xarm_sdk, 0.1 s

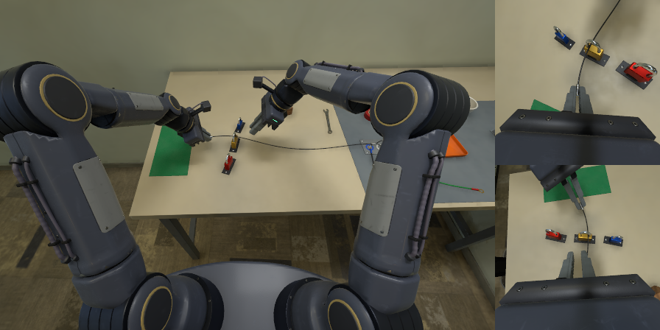R 568 -1 113, -1 55 -84, 100 1 0, 13. L 582 162 52, 37 -34 -87, -91 -31 -27, 5. Camera 46 3 649, 57 2 -82, 3 -100 0
right.set_servo_cartesian([568.3, -1.0, 113.2, -179.8, -33.1, 90.6])
right.set_gripper_position(104)
left.set_servo_cartesian([582.2, 162.3, 52.5, -162.9, -25.1, -78.9])
left.set_gripper_position(42)

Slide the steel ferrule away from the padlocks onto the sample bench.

right.set_servo_cartesian([553.8, -16.4, 134.5, -179.6, -33.0, 90.7])
right.set_gripper_position(343)
left.set_servo_cartesian([576.7, 216.2, 48.9, -169.0, -26.3, -69.2])
left.set_gripper_position(2)
